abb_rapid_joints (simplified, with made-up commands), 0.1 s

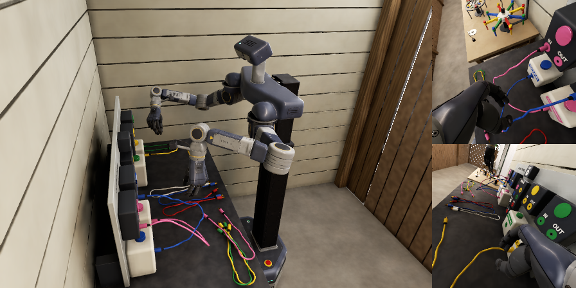R joints 60 65 -61 68 102 -95 -57, 490 -297 171, -16 23 -96, 41 90 14, 24, tips 15 27 124, 23 66 126, 6 66 126, -10 40 66, -21 39 60. L joints 75 98 -79 105 83 -98 134, 444 363 257, 29 -36 -89, 12 -90 41, 24, tips 15 -27 124, 24 -66 125, 6 -66 125, -10 -40 66, -21 -39 59. Torso joints 603. Base. Camera 583 1299 1014, -23 -83 -51, -97 25 2
T_ROB_R: MoveAbsJ [60.2,64.7,-61.2,67.9,101.7,-95.1,-57.0], v10, fine, tool0;
T_ROB_R: g_MoveTo 23.8;
T_ROB_R: Set_thumb [14.7,27.5,124.4];
T_ROB_R: Set_index [23.3,66.3,125.7];
T_ROB_R: Set_middle [5.9,66.3,125.7];
T_ROB_R: Set_ring [-10.0,40.1,66.3];
T_ROB_R: Set_little [-20.9,39.0,59.7];
T_ROB_L: MoveAbsJ [75.3,98.5,-78.9,105.0,83.4,-97.8,133.5], v10, fine, tool0;
T_ROB_L: g_MoveTo 24.1;
T_ROB_L: Set_thumb [15.0,-27.1,124.2];
T_ROB_L: Set_index [23.9,-66.3,125.2];
T_ROB_L: Set_middle [6.4,-66.1,125.0];
T_ROB_L: Set_ring [-9.5,-39.9,65.8];
T_ROB_L: Set_little [-21.3,-39.3,59.4];
Set_torso [603.4];
Set_base [0.0,0.0,0.0];

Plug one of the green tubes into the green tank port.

T_ROB_R: MoveAbsJ [57.7,63.7,-63.6,59.1,99.6,-97.0,-68.5], v400, fine, tool0;
T_ROB_R: Set_thumb [14.9,27.8,124.4];
T_ROB_R: Set_index [23.3,65.8,125.7];
T_ROB_R: Set_ring [-10.1,40.9,65.9];
T_ROB_R: Set_little [-20.9,39.2,59.0];
T_ROB_L: MoveAbsJ [75.3,98.4,-79.0,105.1,83.3,-97.7,133.6], v10, fine, tool0;
T_ROB_L: Set_thumb [15.2,-27.7,124.2];
T_ROB_L: Set_index [23.8,-65.6,125.2];
T_ROB_L: Set_middle [6.4,-65.8,124.9];
T_ROB_L: Set_ring [-9.6,-39.9,65.8];
T_ROB_L: Set_little [-21.0,-39.4,58.8];
Set_torso [604.5];
Set_base [0.1,0.0,0.0];
